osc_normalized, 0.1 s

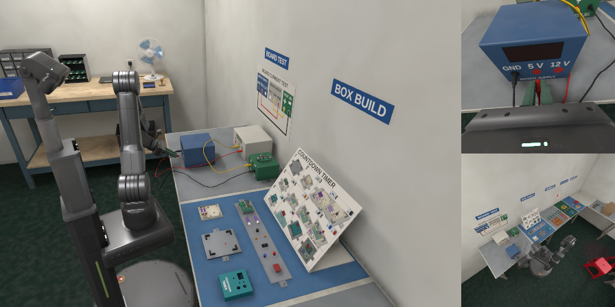R 352 314 902, 78 -20 -59, -25 -97 0, 10. Base. Camera -101 -1027 1715, 45 74 -50, 86 -52 1

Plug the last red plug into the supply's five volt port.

[0.002, 0.002, -0.001, 0.000, 0.000, 0.000, 0.99, 0.000, 0.000, 0.000]
